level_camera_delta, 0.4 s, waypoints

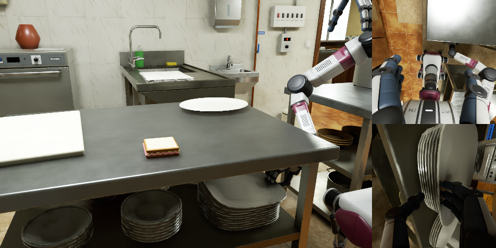R 377 606 1080, -73 65 -23, -62 -76 -19, 36, tips 0 -29 145, 23 25 146, 0 25 146, -23 26 147. L 510 -24 928, 0 100 0, -30 0 95, 126, tips 0 76 145, 23 -74 147, 0 -74 147, -23 -74 147. Camera 701, 0 30 95, 100 0 0

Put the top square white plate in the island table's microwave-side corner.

R502488500494500521501t500500500i500497499m500501500r500491498 L500500500500500500500
